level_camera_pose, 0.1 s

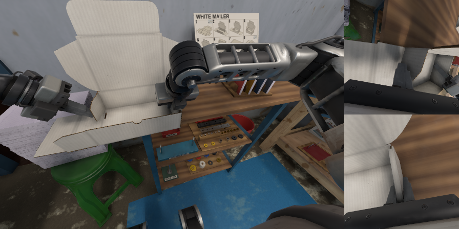R -3 247 328, -15 83 54, 96 0 27, 9. L -254 234 269, 52 77 38, 78 -60 16, 0. Base. Head -15 42. Camera 1112, 0 67 74, 100 0 0
R499562332485583554596500527009 L437559317552577538578440516000 B500500500 E500500

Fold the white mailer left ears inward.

R499562332486583554597500526000 L444559320541581542588452507000
